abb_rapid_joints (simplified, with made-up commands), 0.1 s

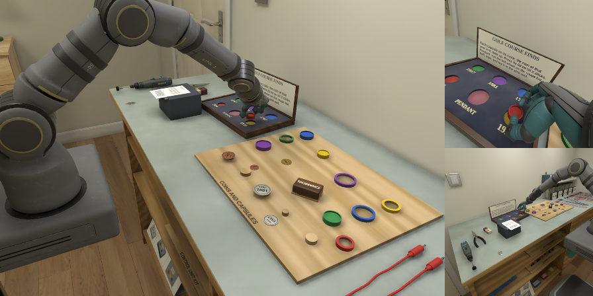R joints 3 43 12 85 45 21 -34, 620 147 42, -5 42 -91, 99 12 0, 13, tips 15 21 91, 14 56 92, 5 38 54. Torso joints 528. Base. Camera 145 -636 456, 38 78 -50, 90 -44 0
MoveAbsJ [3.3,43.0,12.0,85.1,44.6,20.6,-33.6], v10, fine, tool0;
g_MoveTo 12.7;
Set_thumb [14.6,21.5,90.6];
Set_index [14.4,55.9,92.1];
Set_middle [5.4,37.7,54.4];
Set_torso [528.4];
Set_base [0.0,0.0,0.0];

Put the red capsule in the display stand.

MoveAbsJ [-9.3,43.7,7.0,83.1,42.3,17.0,-22.8], v600, fine, tool0;
g_MoveTo 0.0;
Set_thumb [14.3,23.8,89.0];
Set_index [15.2,51.4,90.2];
Set_middle [5.4,37.2,55.0];
Set_base [-0.2,0.0,0.0];
